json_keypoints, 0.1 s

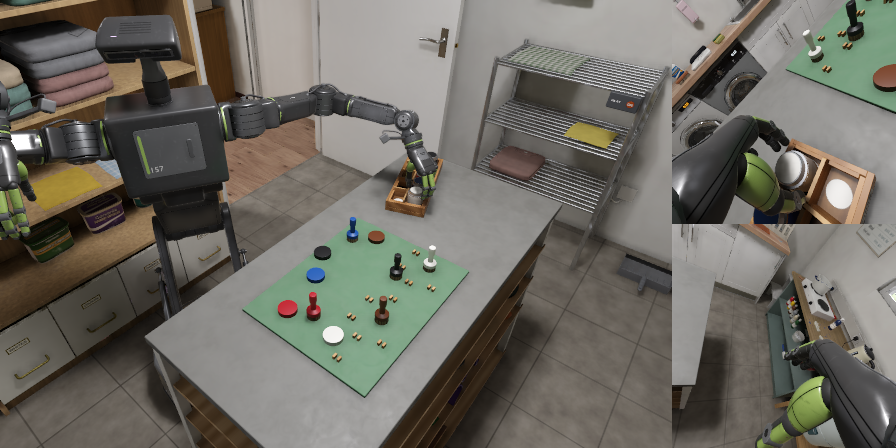R 410 -270 381, 0 0 -100, 100 0 0, 96, tips 15 -12 123, 21 106 124, 4 106 125, -13 107 122, -28 104 102. L 197 715 75, 0 -3 -100, -97 -24 1, 61, tips 15 -9 125, 24 -85 126, 6 -85 125, -10 -40 66, -22 -39 58. Base. Camera 1272 53 908, -74 26 -62, 34 94 0
{"right": {"points": [410.3, -269.9, 501.2, 352.1, -270.0, 381.3, 468.1, -270.0, 381.0], "thumb": [14.9, -12.0, 123.1], "index": [21.1, 105.6, 124.2], "middle": [3.9, 106.3, 125.3], "ring": [-12.5, 106.7, 121.6], "little": [-28.1, 104.4, 102.2]}, "left": {"points": [196.5, 718.3, 195.2, 157.3, 705.1, 75.5, 236.0, 724.8, 75.0], "thumb": [15.1, -8.7, 124.5], "index": [23.7, -84.9, 125.6], "middle": [6.5, -84.8, 125.2], "ring": [-9.7, -40.3, 65.6], "little": [-21.7, -39.2, 58.2]}, "base": [0.0, 0.0, 0.000]}

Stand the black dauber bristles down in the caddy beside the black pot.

{"right": {"points": [410.2, -270.2, 501.2, 351.9, -270.2, 381.3, 467.9, -270.2, 381.0]}, "left": {"points": [205.3, 711.9, 224.0, 165.8, 698.6, 104.3, 244.9, 718.4, 103.7], "thumb": [15.0, -8.9, 124.6], "index": [23.6, -84.8, 125.6], "middle": [6.5, -84.7, 125.2], "ring": [-9.8, -40.0, 65.5], "little": [-21.6, -39.3, 58.7]}, "base": [0.0, -0.1, 0.000]}
